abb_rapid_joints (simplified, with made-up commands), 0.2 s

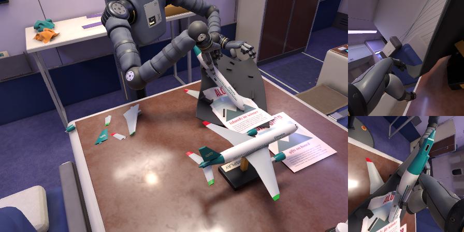R joints 49 33 -25 100 81 -100 -74, 536 -174 902, 38 3 -92, -35 93 -11, 30, tips 17 22 124, 24 70 126, 6 64 124, -10 43 56, -22 42 51. L joints 46 47 -77 114 -30 -55 92, 590 125 816, 70 -13 -71, -69 13 -71, 74, tips 15 -2 124, 23 -92 125, 6 -91 125, -10 -40 66, -21 -39 59. Torso joints 589. Base. Camera 923 -1096 1444, -43 65 -62, 86 51 -7
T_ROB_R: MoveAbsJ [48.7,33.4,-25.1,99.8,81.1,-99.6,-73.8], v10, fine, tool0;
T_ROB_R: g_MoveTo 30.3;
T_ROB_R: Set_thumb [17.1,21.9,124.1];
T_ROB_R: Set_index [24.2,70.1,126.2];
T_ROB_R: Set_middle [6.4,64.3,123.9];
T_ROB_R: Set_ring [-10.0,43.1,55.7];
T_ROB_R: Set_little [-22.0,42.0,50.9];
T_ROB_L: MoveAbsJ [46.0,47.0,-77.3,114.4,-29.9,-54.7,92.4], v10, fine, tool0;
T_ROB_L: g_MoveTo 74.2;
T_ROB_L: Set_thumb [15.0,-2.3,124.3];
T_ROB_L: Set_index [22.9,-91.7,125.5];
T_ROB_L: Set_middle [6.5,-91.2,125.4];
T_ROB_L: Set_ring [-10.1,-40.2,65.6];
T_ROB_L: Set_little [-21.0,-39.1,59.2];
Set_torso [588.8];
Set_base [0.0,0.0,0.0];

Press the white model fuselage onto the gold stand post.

T_ROB_R: MoveAbsJ [51.3,28.1,-27.7,93.6,83.9,-100.0,-82.5], v300, fine, tool0;
T_ROB_R: g_MoveTo 15.2;
T_ROB_R: Set_thumb [14.1,49.6,116.0];
T_ROB_R: Set_index [22.0,52.3,120.9];
T_ROB_R: Set_middle [6.0,58.2,121.1];
T_ROB_R: Set_ring [-10.3,42.5,55.7];
T_ROB_R: Set_little [-21.6,42.0,50.9];
T_ROB_L: MoveAbsJ [45.9,47.0,-77.4,114.4,-30.0,-54.6,92.3], v10, fine, tool0;
T_ROB_L: g_MoveTo 74.1;
T_ROB_L: Set_thumb [15.1,-2.1,124.3];
T_ROB_L: Set_index [23.8,-90.9,125.6];
T_ROB_L: Set_middle [6.4,-91.4,125.4];
T_ROB_L: Set_ring [-10.2,-40.3,65.6];
T_ROB_L: Set_little [-20.7,-39.1,59.1];
